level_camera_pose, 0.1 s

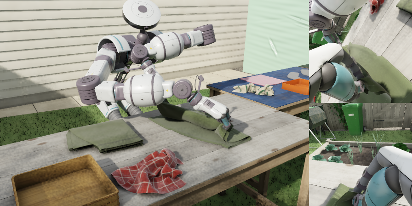R 309 494 1117, 53 79 32, 54 -2 -84, 0, tips 21 38 153, 29 58 153, 5 56 153. L 30 449 1383, 37 90 22, -45 -4 89, 0, tips 24 -64 148, 30 -83 153, 7 -51 149. Base. Camera 1383, -1 33 94, 100 2 0
R577624529553579532554498416000t500500500i500500500m500500500 L508612596537590522455496589000t500500500i500500500m500500500 B500500500

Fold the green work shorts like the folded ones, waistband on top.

R576626528554577533554498416000t503529490i500482491m501494497 L505617594538590523455496589000t501486493i500514496
